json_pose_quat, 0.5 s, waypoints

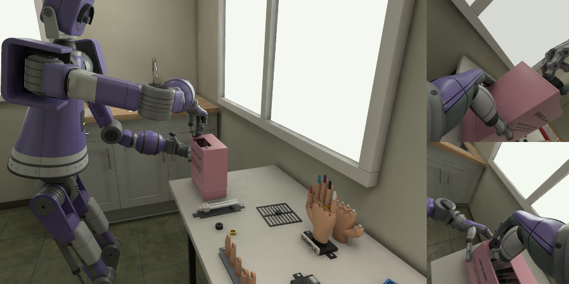R 466 100 237, 0 -1 -100, 66 75 0, 18, tips 15 28 124, 24 62 126, 6 60 125, -10 40 63. L 493 111 113, 15 -98 -8, -99 -15 0, 96, tips 14 13 122, 21 -106 124, 4 -100 126, -13 -100 123. Base. Camera 336 -1073 607, 16 93 -33, 99 -17 0
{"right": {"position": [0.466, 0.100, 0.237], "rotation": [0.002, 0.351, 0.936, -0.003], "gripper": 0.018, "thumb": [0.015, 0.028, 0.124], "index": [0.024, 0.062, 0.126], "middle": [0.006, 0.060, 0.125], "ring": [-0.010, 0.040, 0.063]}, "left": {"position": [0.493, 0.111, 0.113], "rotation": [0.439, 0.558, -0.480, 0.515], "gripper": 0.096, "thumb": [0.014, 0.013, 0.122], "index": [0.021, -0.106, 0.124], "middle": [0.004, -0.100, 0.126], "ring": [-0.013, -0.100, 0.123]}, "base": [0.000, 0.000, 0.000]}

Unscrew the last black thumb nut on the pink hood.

{"right": {"position": [0.467, 0.100, 0.237], "rotation": [0.000, -0.084, 0.996, -0.003], "gripper": 0.003, "thumb": [0.015, 0.040, 0.121], "index": [0.022, 0.053, 0.123], "middle": [0.006, 0.054, 0.123], "ring": [-0.010, 0.040, 0.059]}, "left": {"rotation": [0.440, 0.559, -0.479, 0.514], "gripper": 0.085, "thumb": [0.015, -0.010, 0.126], "index": [0.020, -0.094, 0.127], "middle": [0.004, -0.086, 0.126], "ring": [-0.013, -0.096, 0.123]}}
